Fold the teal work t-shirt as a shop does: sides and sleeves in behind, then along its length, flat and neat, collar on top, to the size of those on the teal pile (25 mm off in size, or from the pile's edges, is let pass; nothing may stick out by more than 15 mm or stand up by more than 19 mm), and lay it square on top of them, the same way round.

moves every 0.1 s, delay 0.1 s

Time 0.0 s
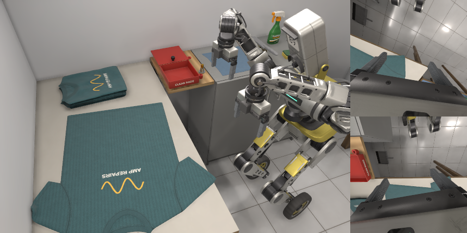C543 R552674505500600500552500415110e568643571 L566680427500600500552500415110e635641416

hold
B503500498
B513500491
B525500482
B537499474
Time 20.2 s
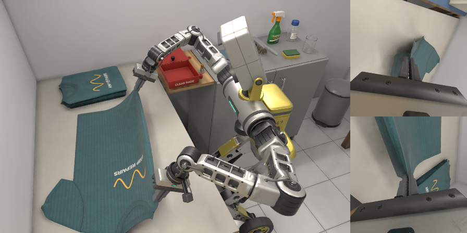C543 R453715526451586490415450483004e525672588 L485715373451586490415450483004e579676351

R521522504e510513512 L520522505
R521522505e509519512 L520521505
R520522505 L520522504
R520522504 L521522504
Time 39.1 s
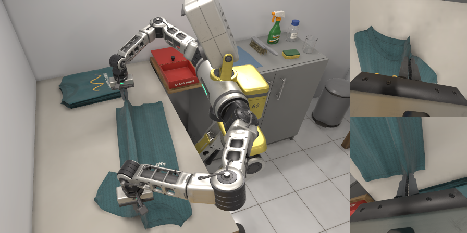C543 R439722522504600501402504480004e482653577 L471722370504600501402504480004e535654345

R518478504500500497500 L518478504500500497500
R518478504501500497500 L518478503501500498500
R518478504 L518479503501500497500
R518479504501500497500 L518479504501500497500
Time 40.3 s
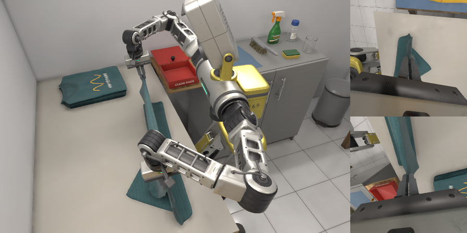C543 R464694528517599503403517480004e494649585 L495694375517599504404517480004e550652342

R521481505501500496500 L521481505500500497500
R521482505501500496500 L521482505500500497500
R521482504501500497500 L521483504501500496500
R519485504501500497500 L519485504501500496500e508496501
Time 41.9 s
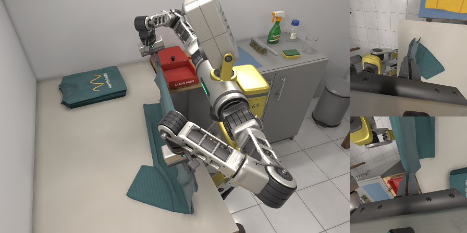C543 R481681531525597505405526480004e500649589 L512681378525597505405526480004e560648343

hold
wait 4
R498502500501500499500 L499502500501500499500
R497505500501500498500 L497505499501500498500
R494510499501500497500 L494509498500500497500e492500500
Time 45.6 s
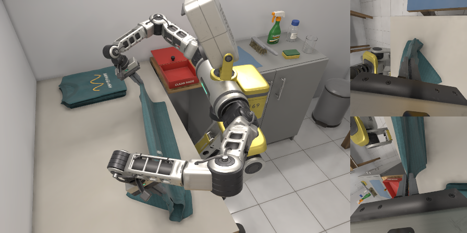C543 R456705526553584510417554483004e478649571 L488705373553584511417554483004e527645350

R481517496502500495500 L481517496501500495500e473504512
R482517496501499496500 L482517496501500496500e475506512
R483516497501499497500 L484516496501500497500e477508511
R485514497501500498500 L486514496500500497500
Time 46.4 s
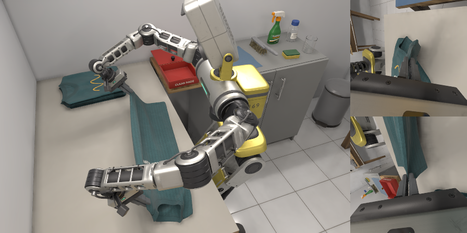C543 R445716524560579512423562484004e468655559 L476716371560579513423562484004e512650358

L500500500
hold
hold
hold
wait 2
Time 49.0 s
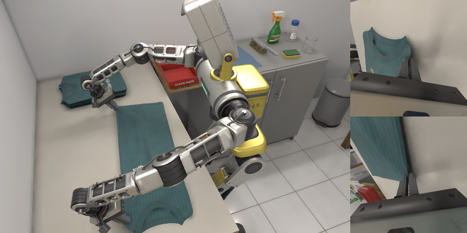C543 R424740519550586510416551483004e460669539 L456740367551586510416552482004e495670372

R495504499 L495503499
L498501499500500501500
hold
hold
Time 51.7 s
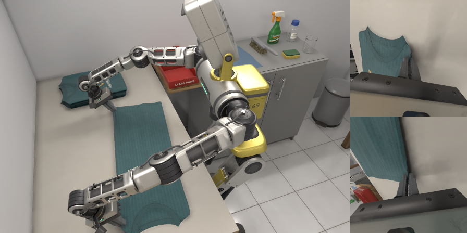C543 R421741520549586510415550483017e459672535 L453741365549587510415550482017e493672376

R500500500
hold
R499499500500500501500 L498499500500500501500
R496498499499500503500 L496498499499500503500
R493496499499500506507 L493496498499500505507
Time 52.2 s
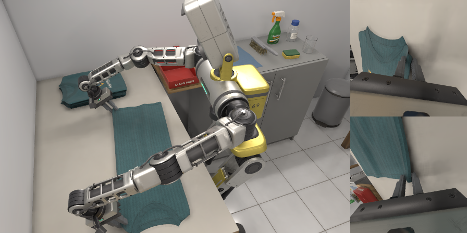C543 R421741520548587510415549483017e459671536 L452741365548587510415549482017e494672375

R491493498499500508500 L491493498499500507500
R490489497498500509511 L490490498498500509506
R490485497497500510500 L490486498498500511500
R492482499497500511508 L491482498497500512508
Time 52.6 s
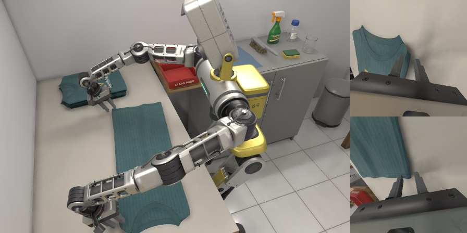C543 R417737519537593508409538481031e460665542 L448737364537592508409538481030e497665369

R495480500498500512500 L495479499497500512500
R499478500498500513505 L499478500498500512506
R503478500497500512500e514477528 L503478500498500512500
R504484501498500508500 L504483501498500509500
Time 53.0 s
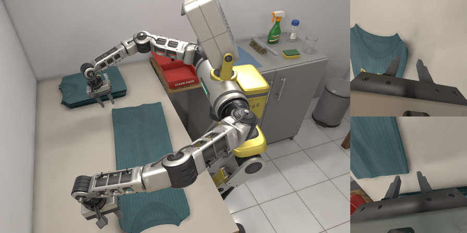C543 R415728518519598504404519480044e465655554 L447728364519598504404520480044e508655360

R502493500499500503500
R500499500 L500500500
R500500500500500500500
hold
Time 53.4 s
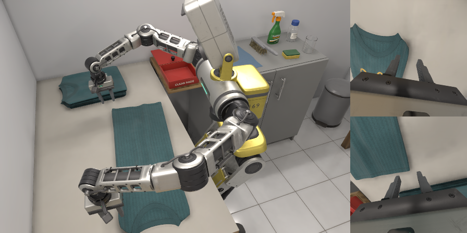C543 R416725519514599503403514480044e467654556 L448725364514599503403514480044e510653358

hold
R500501499500499500500 L501500502500499500500
R501500497500498500500 L502499504500498500500
R503498493500496500500 L504498508500496501500
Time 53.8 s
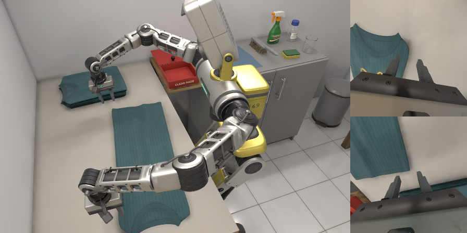C543 R416725518513599503403514479044e467654556 L448725365514599503403514479044e510653358

R504497489499494500503 L506498512500494501500
R505497486499492500500 L508497516499492500500
R505497483499490501500 L510497520499490500503
R506496479499487501500 L512496524499488501500
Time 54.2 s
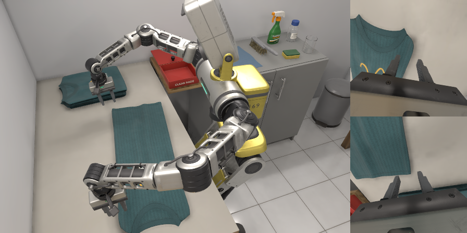C543 R418724513513599503406513469047e466653554 L451724371513599503406513469044e513651356

R508496475499486501500 L514496527499486501500
R509496473499485501500 L515496530499484500500
R509496471498483501503 L516496533499483500500
R509497471498483501500 L516496534499483501500
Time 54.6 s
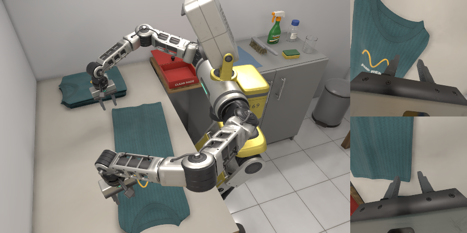C543 R421722502510599504415511449047e464652550 L457722383511599504415511449047e516648355

R510498471499483500500 L517497533499483501504
R510498471499483500500e496496483 L517498533499483501500
R510499471498483501503e496496483 L516499533499483501500
R509499471498484501500 L516500533499482500500
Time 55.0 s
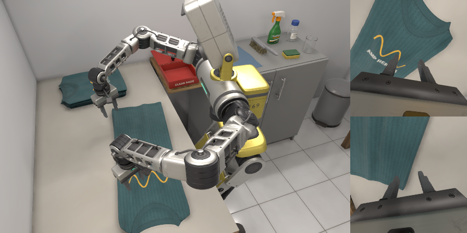C543 R425721489508600505431509428053e462651542 L465721398508600504431508428051e517645356

R509500471498484501500 L516500533499482500500
R509501472499483501500 L517500533499483501500
R510501472499483501500 L517500533499483501504
R510501471498483501500 L516501533499483501500e488489514
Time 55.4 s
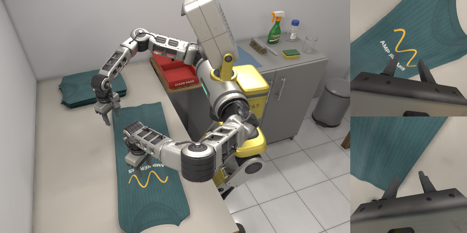C543 R429721476505600505452507412053e460651534 L472721413505600503452506413051e513642360

R509502471498483501504 L516503533499483501500e486488517
R509503472498484501500 L517503533499483500500e485489519
R509503472498484501503 L516503533499483500500
R509504472499483501500 L516504533499482501500
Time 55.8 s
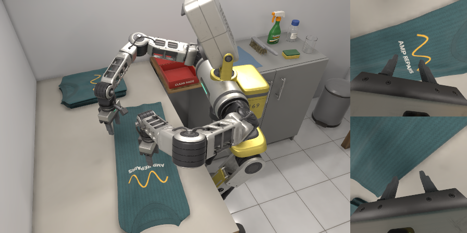C543 R434722463503600503476504403057e460652525 L480722427503600502476503403055e506637369

R510505471499483501500 L516505532499483501504
R510505472498484501500 L516504531499484501500
R508505475498485501500 L515504530500485501500
R507504479499487500503 L513505525500486501500e488493527
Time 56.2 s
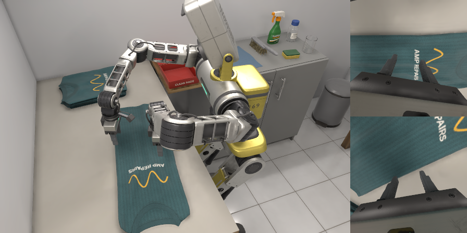C543 R438724451501600501501501400057e459655516 L487724441501600501501501400059e499634381

R506503481499489500500 L510504521500488500500
R505503485499492501500 L508503517499491500500
R503503489499494501500 L506503513499493500500
R502502493499495500500 L504502509500496500500
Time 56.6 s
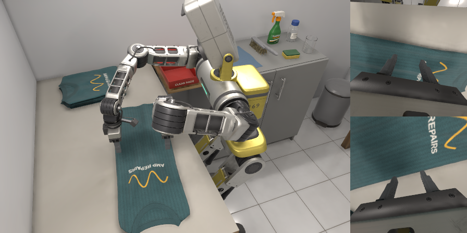C543 R440726443500600500517500401060e460656510 L492726450500600500517500401059e495632390

R502502495 L503501505501498500500
R501501498500499500500 L501500502
L500500501500499500500
hold
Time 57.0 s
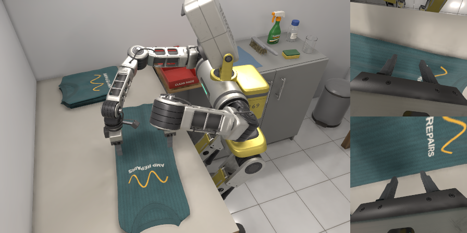C543 R441726441500600500521500402060e460657509 L492726452500600500520500402059e494632392

hold
hold
R499500501 B499500501
L500500500500501500500 B499500502
R500500501500501500500 L500500501 B500500504
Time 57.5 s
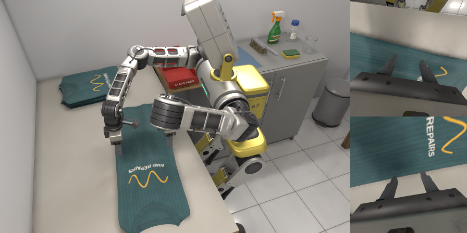C543 R441726442500600500521500402060e460657510 L493726452500600500521500402059e495632392

R500500502 B501500506
R499500504 L499500502500501500500 B500500508
R498500505500501500500 L499500503 B500500510
R499500506500502500500 L499500504500501500500 B500500511
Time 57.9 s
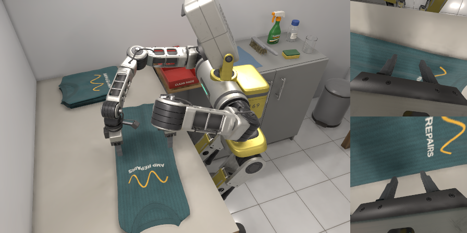C543 R441726441500600500522500402060e459657509 L493726452500600500521500402059e496632391

R498500507500502500500 L499500504500502500500 B500500513
R497500509500502500500 L499500504500503500500 B500500514
R497500510500502500500e499495508 L498500505500503500500 B500500516
R497500511500503500500 L498500506500502500500 B500500517
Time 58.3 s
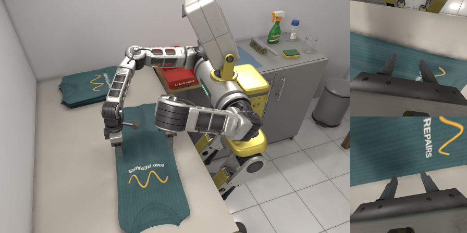C543 R441726439500600500522500403060e457656508 L493726451500600500522500402059e499633390

R497500512500503500500 L498500507500503500500 B500500518
R496500513500503500500 L497500507500503500500 B500500519
R496500514500504500500 L497500508500503500500 B500500520
R496500515500504500500 L497500508500504500500 B500500521
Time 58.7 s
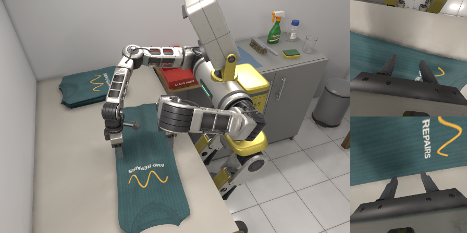C543 R442726438500600500523500403060e454655507 L493726450500600500524500403059e502633389

R495500516500504500500 L497500509500504500500 B500500522
R495500516501504500500 L497500509500504500500 B500500523
R495500517501504500500 L497500509500504500500 B500500523
R495500517500504500500 L497500510500505500500 B500500523
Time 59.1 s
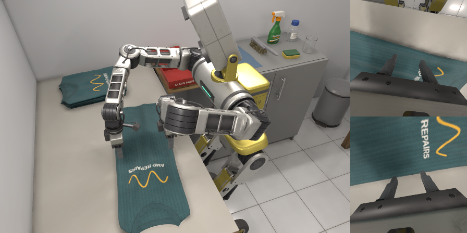C543 R442726437500600500524500403060e450654506 L493726450500600500524500403059e506635389

R495500518500505500500 L497500510500505500500 B500500524
R495500519500505500500 L497500510500504500500 B500500524
R495500519500504500500 L496500510500504501500 B500500524
R494500519500504500500 L496500511500505501500 B500500523
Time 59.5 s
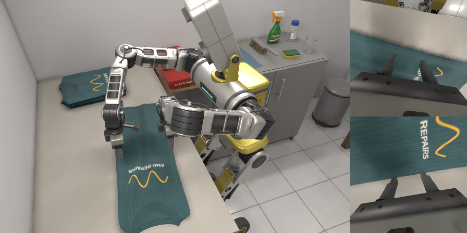C543 R442726437500600500524500403060e447653507 L494726449500600500525500403059e510636389

R494500518500505500500 L496500511500505500500e496500510 B500500523
R495500518500505500500 L497500510500505500500 B500500523
R495500518500504500500 L497500510500504500500 B500500523
R494500518500504500500e499497516 L497500510500504500500 B500500522
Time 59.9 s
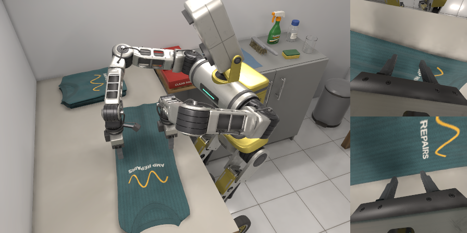C543 R442726437500600500524500403060e444653507 L494726449500600500524500403059e514636390

R494500518500505500500e500494516 L496500509500504500500 B500500521
R495500517500505500500e500496516 L497500509500505500500 B500500520
R496500516500504500500e499501516 L497500509500505500500 B500500519
R496500516501504500500e499501515 L497500509500504500500 B500500518
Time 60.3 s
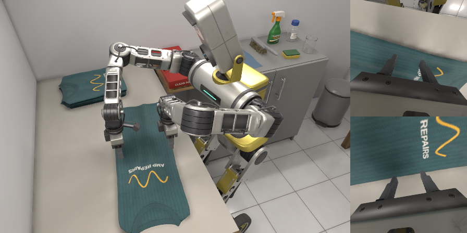C543 R442726437500600499524500403060e441652507 L494726450500600500524500403059e517637391

R495500516501504500500e500499513 L497500509501503500500 B500500516
R495500514500503500500 L497500508501503500500 B500500515
R496500513500503500500 L497500507500503500500 B500500514
R497500512500503500500 L498500507500503500500 B500500513
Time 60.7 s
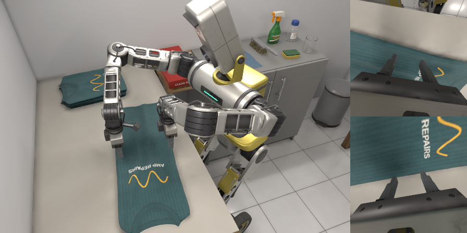C543 R442726438500600500523500403060e439652507 L493726450500600500524500403059e519639391

R497500511500503500500 L498500506500503500500 B500500511
R497500510500502500500 L498500505500503500500 B500500509
R497500509500502500500 L498500505500502500500 B500500507
R498500508500502500500 L499500504500502500500 B500500506
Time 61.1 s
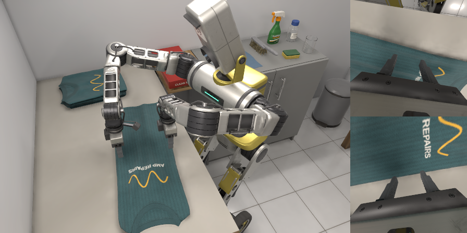C543 R441726439500600500523500403060e438652509 L493726451500600500522500403059e520639392

R498500506 L499500503 B500500504
R498500504500501500500 L499500503500501500500 B500500502
R499500504 L499500502
R499500503500501500500 L499500501500501500500
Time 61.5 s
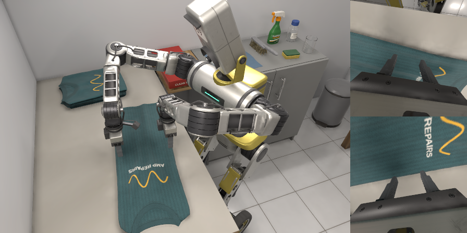C543 R441726440500600500522500402060e438652510 L493726451500600500522500402059e520640392

L500500501
R500500501 L500500501
R500500501
hold
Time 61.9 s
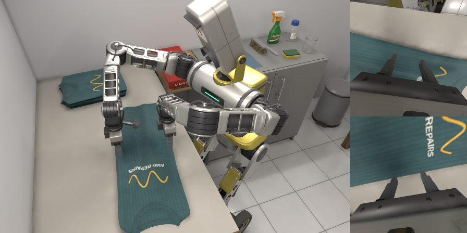C543 R441726441500600500521500402060e438652511 L493726452500600500521500402059e520640393

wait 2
R500501500 L500501500
Re499497499 Le498497501
Re499493498 Le497494502
Re499492497 Le496493502
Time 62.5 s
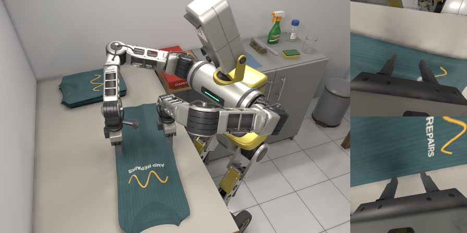C543 R441726441500600500521500402060e438651510 L493726452500600500521500402059e519638393

Re499492497 Le496493502
Re499490496 Le495492503
Re499489496 Le495491504
Re499489496 Le495491504
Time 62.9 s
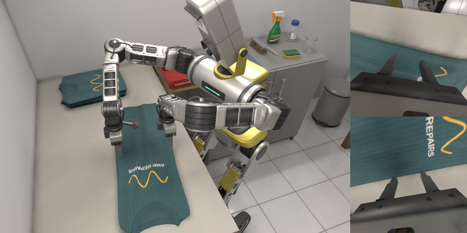C543 R441726441500600500521500402060e437646509 L493726452500600500521500402059e517635395

Re499490496 Le495492503
Re499489495 Le495491504
Re499489495 Le495491504
Re499490496 Le496493503
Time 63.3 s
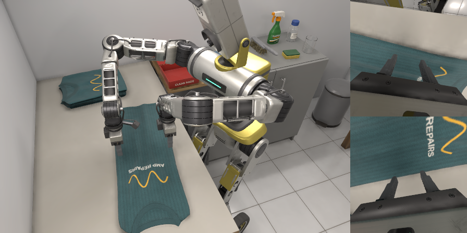C543 R441726441500600500521500402060e437642507 L493726452500600500521500402059e515631396

R500500500e500492497 Le497494503
Re500493497 Le498495503
R500499500e500495498 L500498500e499495502
Re500497499 Le499497501
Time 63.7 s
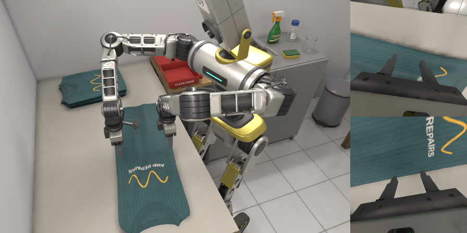C543 R441727441500600500521500402060e437639505 L493726452500600500521500402059e514629398

hold
L500500500
hold
hold
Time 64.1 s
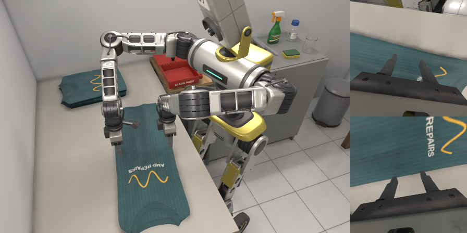C543 R441726441500600500521500402060e437638505 L493726452500600500521500402059e514629398

R500507500 L499507500e499510498
R499515500500501500500 L499515500500501500500e498523496
R499521500 L499521500e499528494
R499523500 L500524500e499530495
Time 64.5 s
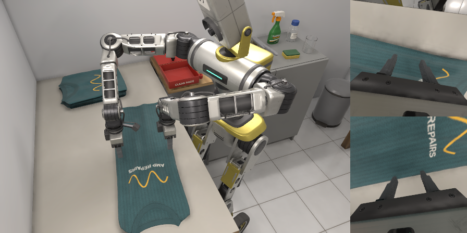C543 R440732441500600500520500402060e437641504 L492732452500600500520500402059e513637396

R500523500 L500523500e501529497
R500520500 L500519500e502527497
R500514500 L500514500e503522496
R500509500 L500510500e502516499
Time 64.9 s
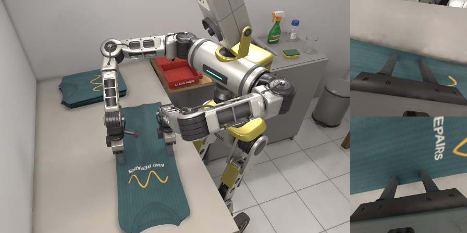C543 R440741441500600500520500402060e437646501 L492741452500600500520500402059e514648394

R501507500 L500508500e502511498
R500506500 L500505499e502509498
L500502500e502505497
L500501500
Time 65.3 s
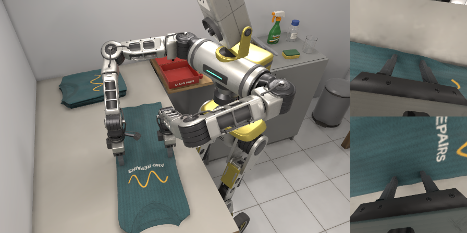C543 R441743441500600500520500402060e437647500 L492743452500600500520500402059e515652393

hold
hold
R500502500500500499490 L500501500500500500492
R500502501500500499490
hold
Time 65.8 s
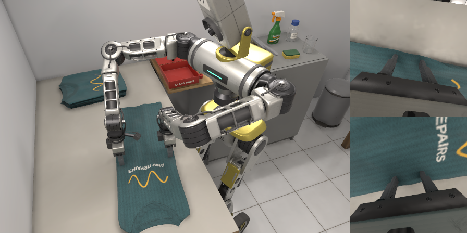C543 R441743441500600500520499402051e437647501 L492743452500600500520500402052e515652393

R500501501501500500503
R500501500501500500494 L500501500500500500492
R500501500500500500490
hold
